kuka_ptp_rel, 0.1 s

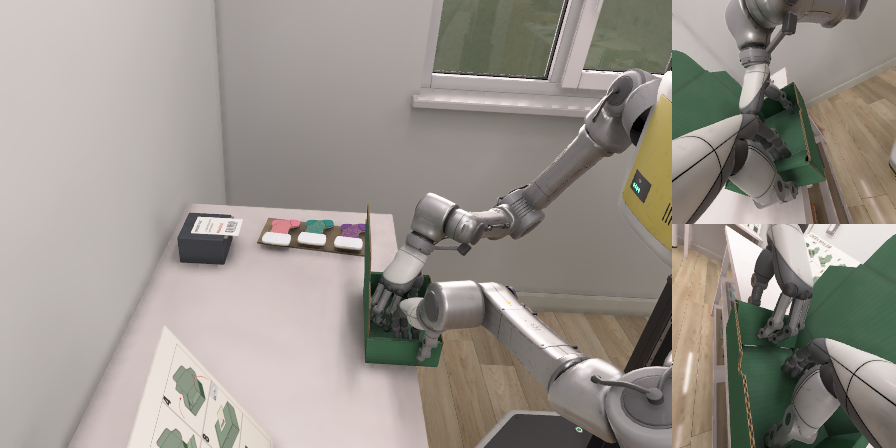R joints 19 17 -38 111 25 -75 4, 548 -38 818, 0 0 -100, 68 74 0, 83, tips 11 2 134, 25 101 136, 6 101 134, -11 103 131. L joints 50 53 -77 117 58 -39 5, 526 87 843, 0 -1 -100, -29 96 -1, 38, tips 15 -28 134, 25 -78 136, 7 -86 135, -12 -88 131. Torso joints 773. Base. Camera 721 858 1598, -2 -85 -53, -100 -1 6

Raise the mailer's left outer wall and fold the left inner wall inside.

R: GRIP(84.4)
L: PTP_REL {A1 1.90, A2 -0.77, A3 -1.19, A4 -1.04, A5 2.56, A6 -1.21, A7 -2.89}
L: GRIP(35.2)
L: SET_thumb({thumb_x 0.4, thumb_y -1.4, thumb_z 0.0})
